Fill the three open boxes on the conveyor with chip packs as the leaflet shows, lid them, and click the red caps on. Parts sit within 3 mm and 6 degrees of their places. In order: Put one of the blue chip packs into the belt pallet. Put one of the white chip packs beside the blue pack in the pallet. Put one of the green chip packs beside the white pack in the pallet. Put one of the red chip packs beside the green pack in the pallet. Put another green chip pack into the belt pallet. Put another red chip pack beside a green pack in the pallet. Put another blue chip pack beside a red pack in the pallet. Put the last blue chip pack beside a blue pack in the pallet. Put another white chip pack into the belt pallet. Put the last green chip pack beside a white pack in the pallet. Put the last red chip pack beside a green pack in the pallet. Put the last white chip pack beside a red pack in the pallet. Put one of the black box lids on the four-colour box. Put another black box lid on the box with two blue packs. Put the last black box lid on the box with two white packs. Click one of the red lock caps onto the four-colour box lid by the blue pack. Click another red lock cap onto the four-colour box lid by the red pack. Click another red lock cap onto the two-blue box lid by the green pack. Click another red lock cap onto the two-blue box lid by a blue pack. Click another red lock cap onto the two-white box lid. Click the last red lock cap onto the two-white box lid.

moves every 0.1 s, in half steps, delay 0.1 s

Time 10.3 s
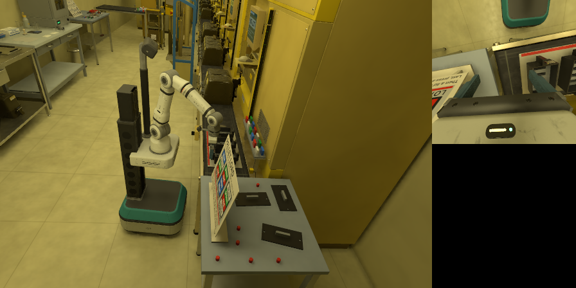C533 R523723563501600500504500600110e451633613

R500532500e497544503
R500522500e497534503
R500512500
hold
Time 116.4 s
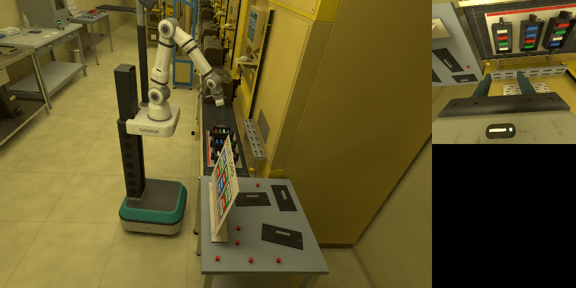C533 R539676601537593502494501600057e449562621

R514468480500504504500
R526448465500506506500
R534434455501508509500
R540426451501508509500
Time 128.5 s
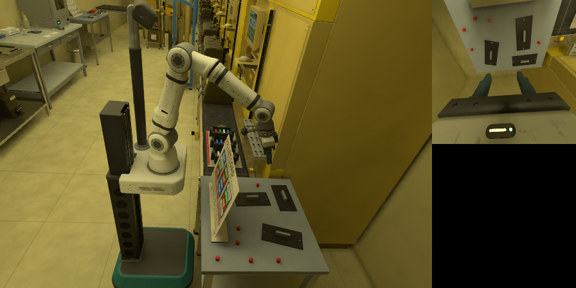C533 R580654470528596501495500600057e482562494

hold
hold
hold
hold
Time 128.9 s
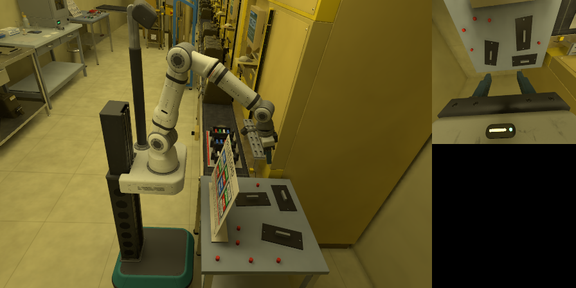C533 R580654470528596501495500600057e482562494

hold
hold
hold
R506512496500494500505 B500500500
R514526491500486500500
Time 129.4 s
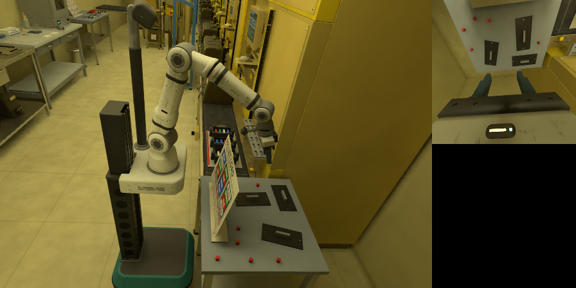C533 R581655470528596501494501600057e482563494

R527548487499476502500
R533562481499470502508
R537570478501466503500
R537572476501462503503
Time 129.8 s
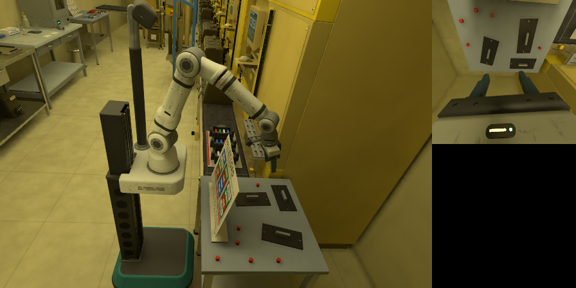C533 R586664467526596506477501597065e490565491

R539574477499462502500
R538574478500462500504
R538572478500464500500
R537572476498464499503
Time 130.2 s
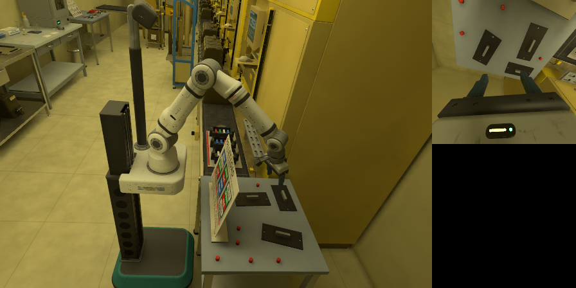C533 R595682462522597513449500586072e509575482

R537574476497462501500
R537574476499462502504
R539572477499462502500
R537572476498464499503
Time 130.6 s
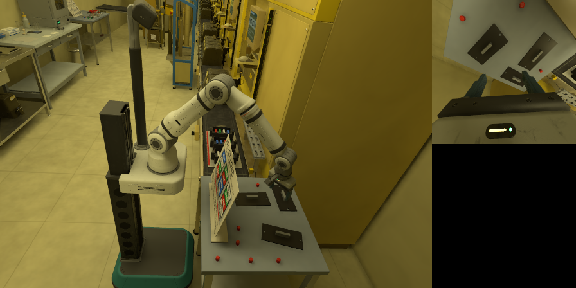C533 R603697457516597518428499569079e523586475

R537572476498464499500
R537574476498464499503
R538574474497462501500
R538574474497462501504
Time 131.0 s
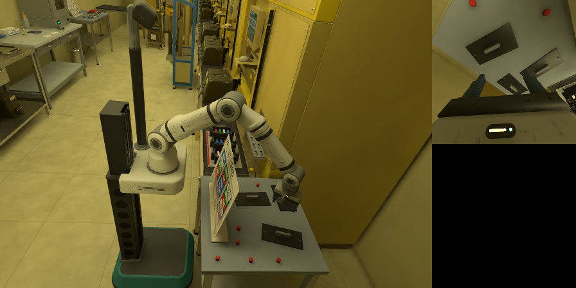C533 R611712452511597520412500547085e535601469

R537574476498464499500
R535578477498466499500
R529582481498472499500
R520582486500480500500
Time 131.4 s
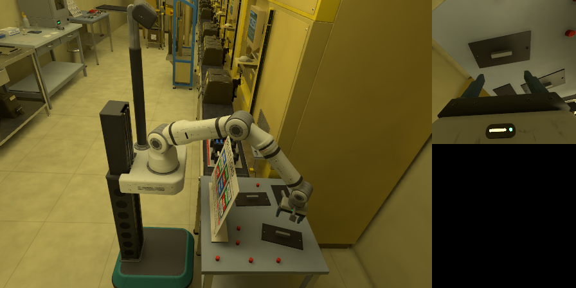C533 R618728447505598521403500525089e544618465

R509566493500490500500
R503544497498496499504
R500522500
hold
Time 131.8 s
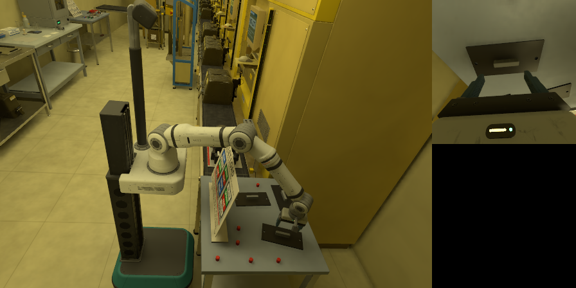C533 R619739446504598520402500520093e548627464

R500500500500500500497
hold
hold
hold
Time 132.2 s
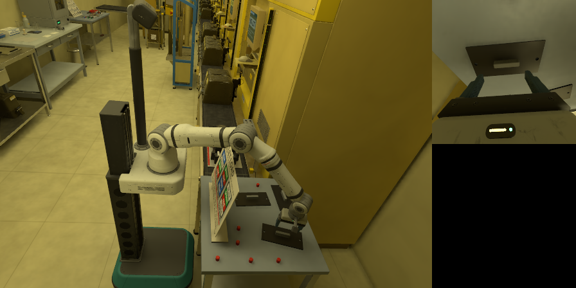C533 R620739446504598520402500520090e548627464

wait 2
R496514500501502498500
R492530499
R487548499
R490554498
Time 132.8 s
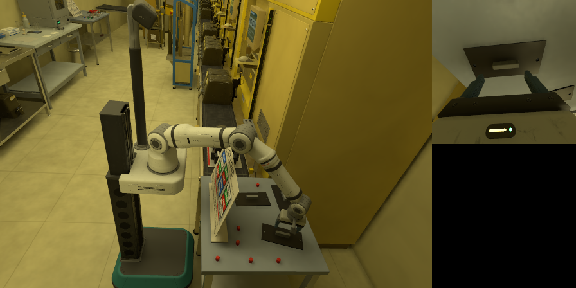C533 R619743446505598521402500521090e548629463

R494548500
R498534499
R499516502
R499506502
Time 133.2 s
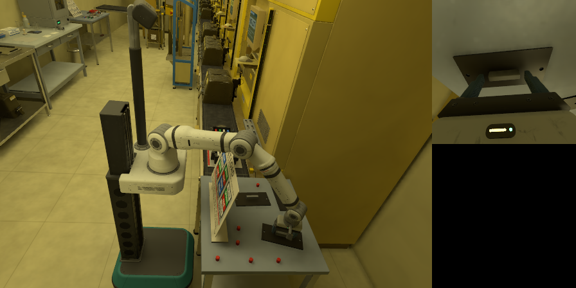C533 R617752446505598521402500521090e549634462

hold
R500500500500500500468
hold
hold
hold
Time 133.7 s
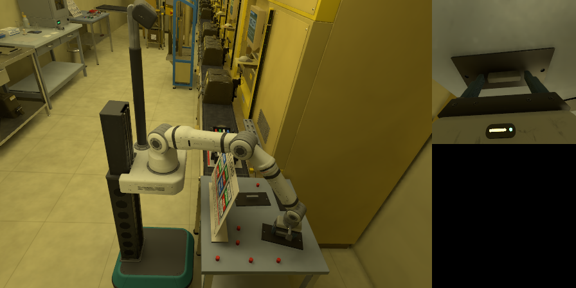C533 R617752446505598521402500521081e549635462

hold
hold
hold
hold
R500480500
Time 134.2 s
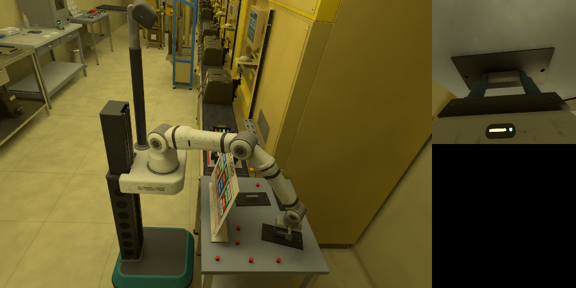C533 R617752446505598521402500521069e549635462

R499456502
R494426510503500499500
R488412525507500498500
R475418553511500498500
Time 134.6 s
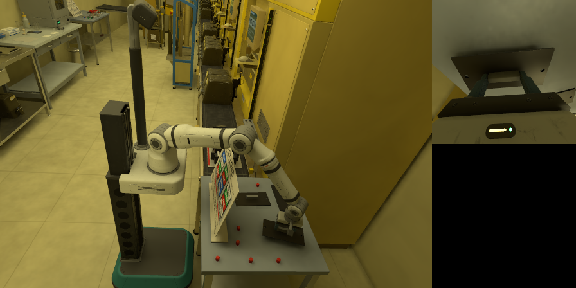C533 R616740449506597522402501521069e546624464

R465436579519498496500
R456454597523498496500
R453464604526498495500
R450470607526498495500
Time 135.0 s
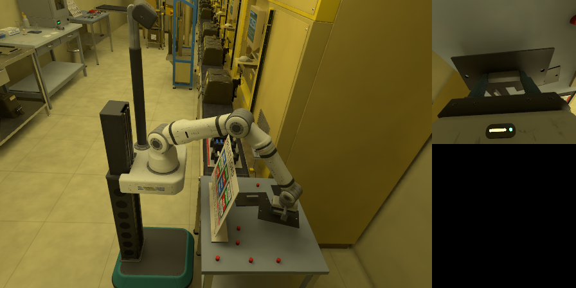C533 R608729467508593536402501520069e541610469

R452472608525498497500
R452470606522498498500
R456470607518498498500
R459470606511500498500
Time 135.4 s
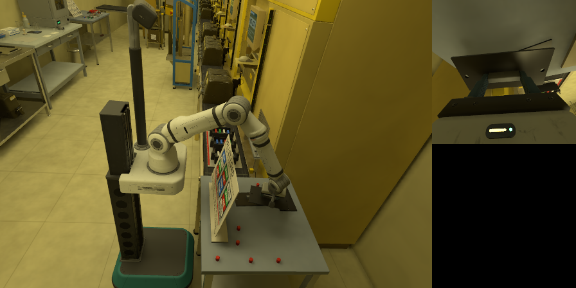C533 R599723489510586549402500519069e537600477

R461470607
R461468605
R464468604497502501500
R467468603492502503500
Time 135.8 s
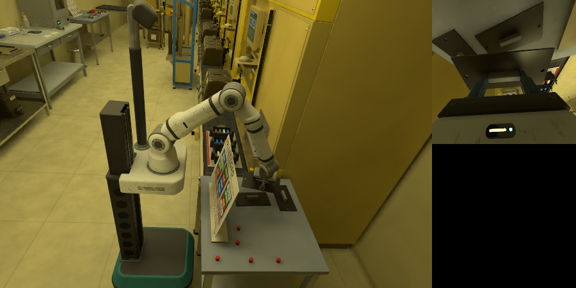C533 R591717510511586550402501520069e532591489

R468468604488502504500
R471468602486502503500
R471468602486504503500
R471468602486504503500
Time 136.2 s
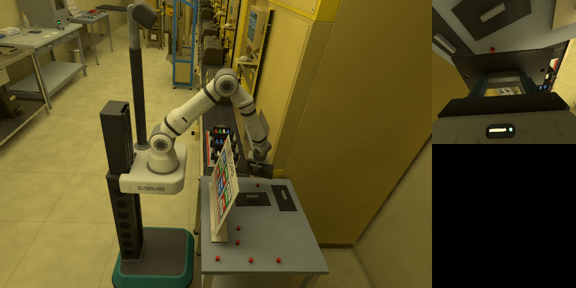C533 R585711532510590542402500522069e524583504

R469468602486502503500
R471468602486502503500
R471468602486502503500
R472468601486504503500
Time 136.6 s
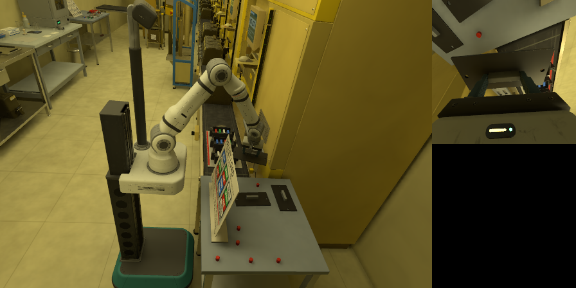C533 R578705553508595532403501524069e516578517

R472468601488504504500
R471468602487504506500
R471468602485504505500
R471468602485504505500
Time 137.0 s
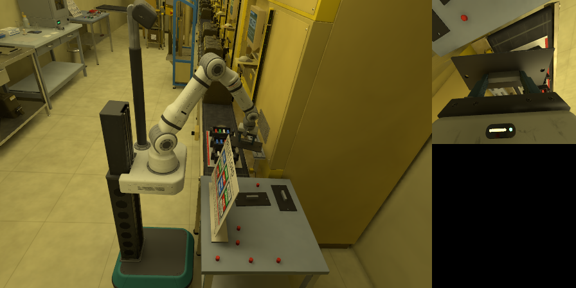C533 R572698574506597522404500526069e509577528

R471468602488504504500
R471468602488504504500
R471468602486502503500
R471468602485502505500
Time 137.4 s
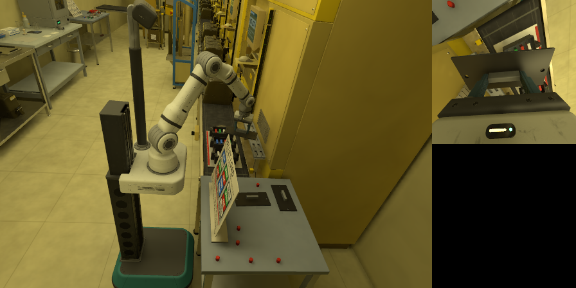C533 R566692595504599511404501529069e506580539

R471468602487502506500
R470476604490502505500
R470484606490500503500
R471498609493496502500
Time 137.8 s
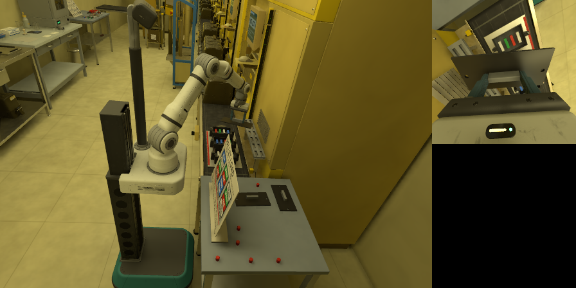C533 R560687617501600503405500530069e505587552

R473514608497492501500
R474532606503488499500
R474546601507486498500
R475558598511482498500
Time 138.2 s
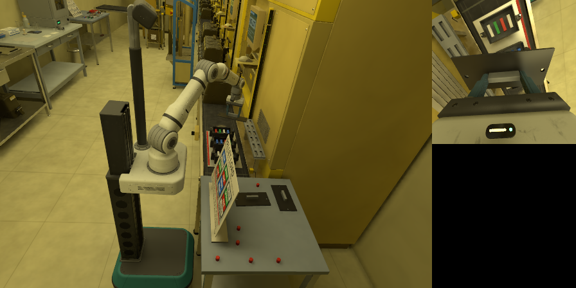C533 R554692639501600502403501523069e505598566

R479566593513480499500
R480570591513480499500
R480570591513480499500
R480570591513480499500
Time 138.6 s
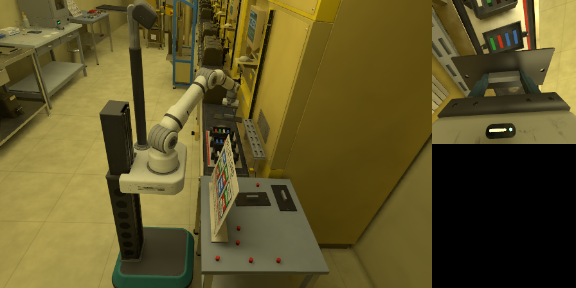C533 R549706658501599511400500509069e505613577

R481572589515480499500
R482576579513482499500
R486578563511484500500
R490580541509490499500
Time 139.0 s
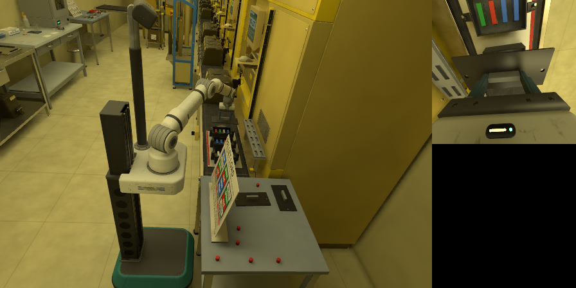C533 R545722674499598518400500496069e505632586

R498578523
R499564508
R501546503502498501500
R501524498
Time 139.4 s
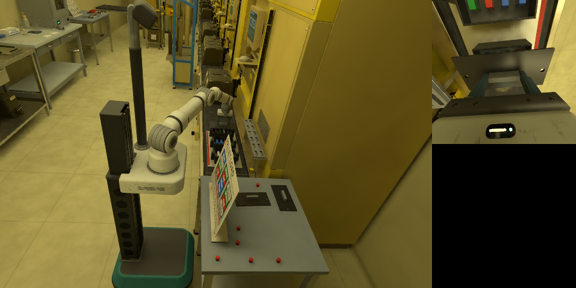C533 R544735677499598521400500494069e506641588

R501506498500500500500
R501498498
hold
hold
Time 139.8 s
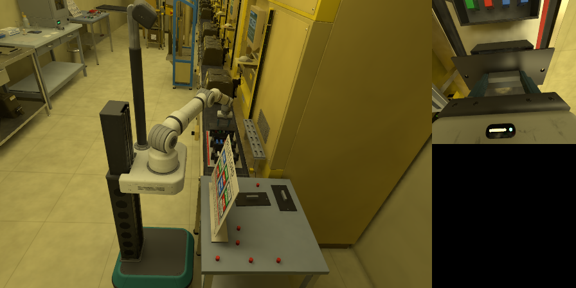C533 R545737677499598521400500494069e506643588

hold
R500502500
R499506502502500501500
R501510503504502500500
R501510503
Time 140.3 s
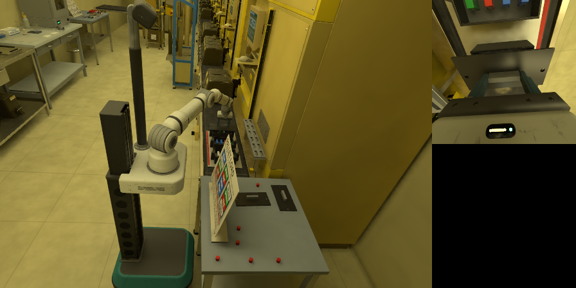C533 R545738677498598521400500494069e506644589

R499508502
R499510502
R500510500
R500510500
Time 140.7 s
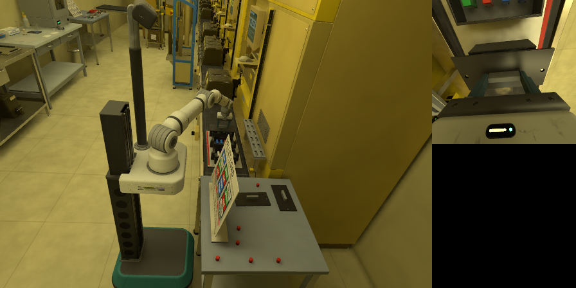C533 R545740678499597522400500494069e506645589

R500510500
R500510500
R499512497
R499510497
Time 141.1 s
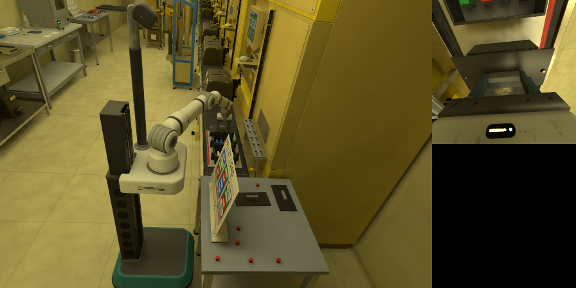C533 R545742678499597522400500494069e506647589

R500506500
hold
R500502500500500500500
hold
